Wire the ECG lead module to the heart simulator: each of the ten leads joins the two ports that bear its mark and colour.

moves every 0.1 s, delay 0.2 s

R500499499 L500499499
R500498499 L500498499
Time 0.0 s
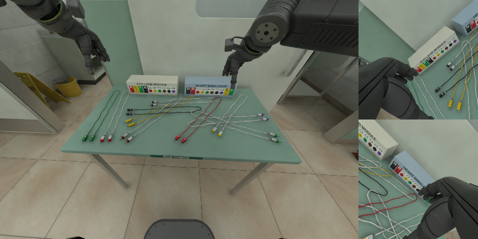C545 R548549354500600500501500600081t513490603i518589604m503590605r489590602l476588586e603510278 L441533347500600500499500400080t513510603i518411604m503410605r489410602l476412586e395505265

R500494499e499495501 L500494499e501494501
R500488499e500488501 L500488499e501488501
R500480499e500480501 L500480499e500480501
R500473498e500474501 L501473498e500474501
R500467498e499470501 L501467498e501470501
R500464499e499469500 L501464498e502468501
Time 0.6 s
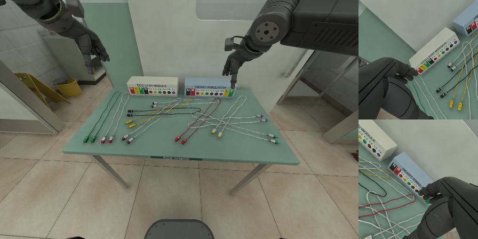C545 R548549354500600500501500600081t513490603i518589604m503590605r489590602l476588586e603511278 L441533347500600500499500400080t513510603i518411604m503410605r489410602l476412586e395506265

R501464499e498469500 L500464499e502469501
R501468499e499471501 L500467499e501470501
R501469499e499471501 L500469499e501471501
R500470499e499472501 L500470499e501471501
R500471499e499472501 L500471499e501472501
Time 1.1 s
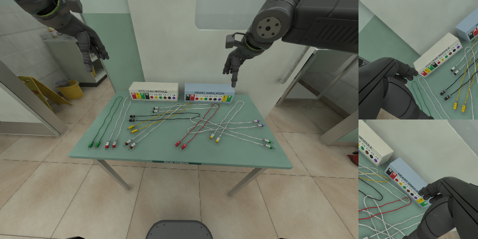C545 R548548354500600500501500600081t513490603i518589604m503590605r489590602l476588586e603510278 L441531347500600500499500400080t513510603i518411604m503410605r489410602l476412586e395506265

R500472499e499473501 L500472499e500473501
R500473499e500473501 L500474498e500473501
R500472499e500473501 L500473498e500472501
R500472498e500472501 L500472499e500472501
R500471498e500472501 L501471499e501471502
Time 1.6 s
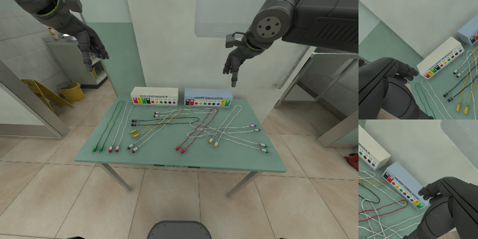C545 R548547354500600500501500600081t513490603i518589604m503590605r489590602l476588586e603510278 L441531347500600500499500400080t513510603i518411604m503410605r489410602l476412586e395506265

R500470498e499471501 L501470499e501471502
R501471499e499471501 L501471499e501471501
R501471499e499471501 L500470498e501471501
R500472499e500472501 L500471498e500472501
R500472499e500472501 L500472498e500472501
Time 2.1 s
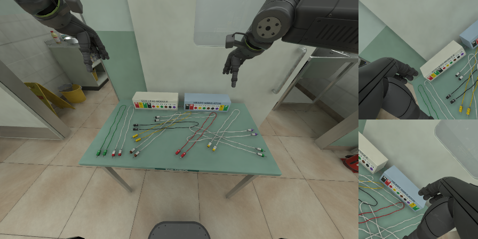C545 R548547354500600500501500600081t513490603i518589604m503590605r489590602l476588586e603510278 L441531347500600500499500400080t513510603i518411604m503410605r489410602l476412586e395506265

R500475499e500473502 L500475499e500472501
R500479499e500476502 L500480499e499475501
Re500483502 L500486499
hold
R500497498
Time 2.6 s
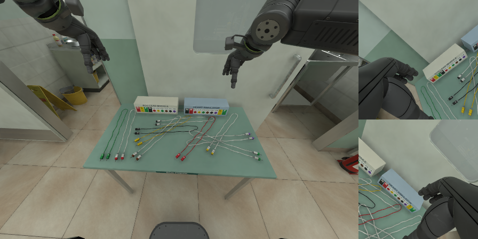C545 R548549354500600500501500600081t513490603i518589604m503590605r489590602l476588586e603510278 L441533347500600500499500400080t513510603i518411604m503410605r489410602l476412586e395506265

hold
hold
hold
B505501501
B512502503
B521503505
